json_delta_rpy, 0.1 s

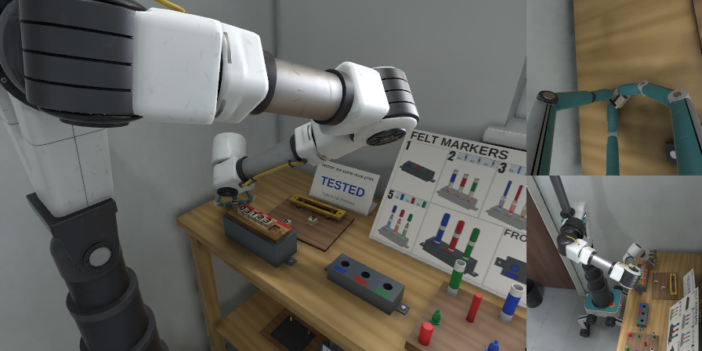R 448 144 26, 36 45 -82, -51 -63 -58, 13, tips 0 -9 197, 14 4 198, -15 5 198. Camera -90 -539 568, 62 63 -47, 70 -72 -5

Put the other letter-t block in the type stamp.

{"arm": {"position": {"x": -0.1, "y": -0.2, "z": 8.0}, "grip": 0.00, "middle": {"middle_x": -0.3, "middle_y": 0.9, "middle_z": 0.3}}}
